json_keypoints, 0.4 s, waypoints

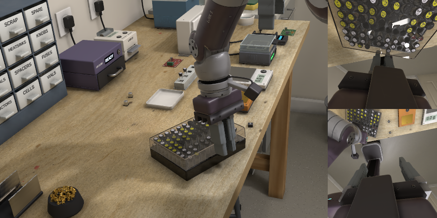R 325 -256 302, 0 0 -100, 0 -100 0, 94. L 392 -146 49, -15 8 -99, -47 -88 0, 15. Camera 166 583 554, 39 -79 -47, -91 -40 -8
{"right": {"points": [325.3, -256.1, 421.8, 325.2, -199.0, 301.8, 325.1, -313.0, 301.7]}, "left": {"points": [410.2, -155.5, 166.8, 383.9, -161.0, 48.6, 400.3, -130.2, 48.7]}}

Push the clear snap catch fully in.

{"right": {"points": [325.7, -256.2, 421.5, 325.6, -199.2, 301.5, 325.5, -313.2, 301.5]}, "left": {"points": [391.1, -148.9, 170.3, 372.3, -157.9, 50.0, 396.9, -119.9, 51.8]}}
